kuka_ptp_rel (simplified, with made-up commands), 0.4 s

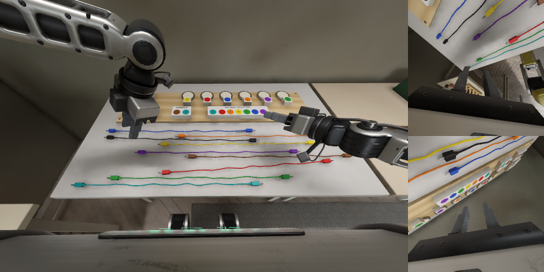R joints 81 88 -113 132 -13 -11 -65, 419 -228 138, 74 53 -41, -34 83 45, 32. L joints 114 30 -115 116 107 -99 28, 336 190 183, -15 47 -87, -79 -59 -18, 32. Torso joints 382. Base. Head -1 55. Camera 112 -1 464, 57 -1 -82, -1 -100 0

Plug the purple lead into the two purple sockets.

R: PTP_REL {A1 -2.03, A2 -6.89, A3 0.03, A4 3.69, A5 14.04, A6 -29.68, A7 7.45}
L: PTP_REL {A1 -3.95, A2 -3.28, A3 -4.04, A4 -1.36, A5 -5.38, A6 0.77, A7 -7.05}
SET_torso({t1 1.0})
